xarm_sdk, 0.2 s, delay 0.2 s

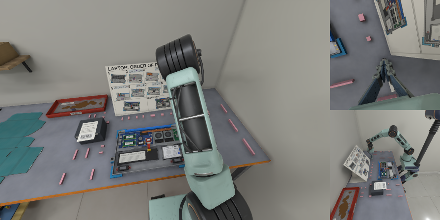R 582 -86 827, 0 0 -100, 100 0 0, 1. Base. Camera 1 123 1384, 71 -10 -69, -14 -99 0
arm.set_servo_cartesian([581.6, -86.1, 826.9, 179.8, 0.2, 90.0])
arm.set_gripper_position(3)
base.move(0.0, 0.0, 0.0)

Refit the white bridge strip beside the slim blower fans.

arm.set_servo_cartesian([581.6, -86.1, 838.6, 179.8, 0.2, 90.1])
arm.set_gripper_position(0)
base.move(0.0, 0.1, 0.0)
